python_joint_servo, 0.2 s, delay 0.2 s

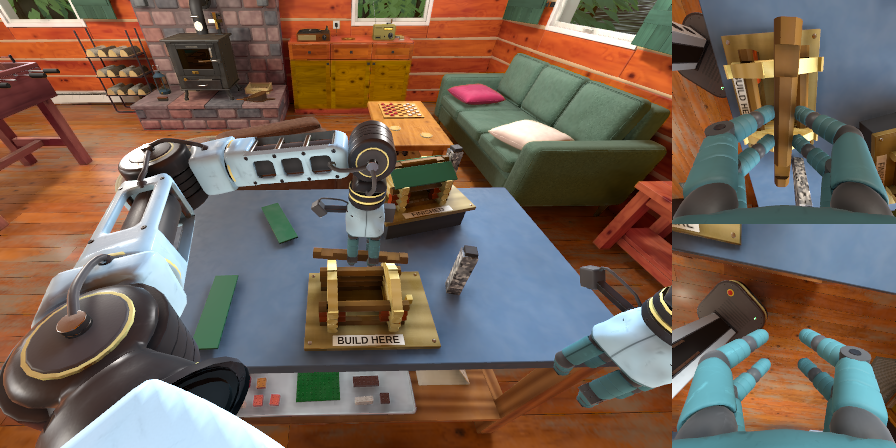R joints 86 39 -75 111 -89 103 -70, 425 -118 191, 0 0 -100, 78 -62 0, 31, tips 19 -24 131, 19 24 131, -19 24 131, -19 -24 131. L joints 88 64 -81 117 -88 98 91, 421 245 173, 0 1 -100, 80 60 1, 16, tips 18 17 130, 19 -16 130, -19 -17 130, -19 16 131. Torso joints 666. Base. Head 40 42. Camera 118 54 573, 57 48 -67, 64 -77 0
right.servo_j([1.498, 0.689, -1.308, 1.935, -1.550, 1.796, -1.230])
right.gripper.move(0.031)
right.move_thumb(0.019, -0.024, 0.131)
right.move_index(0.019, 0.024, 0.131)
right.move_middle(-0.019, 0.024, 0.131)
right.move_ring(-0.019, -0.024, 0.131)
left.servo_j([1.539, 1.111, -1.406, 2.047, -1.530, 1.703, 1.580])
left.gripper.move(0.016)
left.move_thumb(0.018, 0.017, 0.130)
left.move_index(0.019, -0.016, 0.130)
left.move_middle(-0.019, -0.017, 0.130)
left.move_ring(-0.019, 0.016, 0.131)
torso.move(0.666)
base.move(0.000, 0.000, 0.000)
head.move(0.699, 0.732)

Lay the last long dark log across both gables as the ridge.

right.servo_j([1.498, 0.690, -1.307, 1.936, -1.550, 1.795, -1.230])
right.move_index(0.019, 0.023, 0.131)
left.servo_j([1.511, 1.097, -1.416, 2.075, -1.546, 1.668, 1.690])
left.gripper.move(0.002)
left.move_thumb(0.018, 0.008, 0.127)
left.move_index(0.019, -0.002, 0.124)
left.move_middle(-0.019, -0.002, 0.124)
left.move_ring(-0.019, 0.000, 0.124)
head.move(0.696, 0.732)
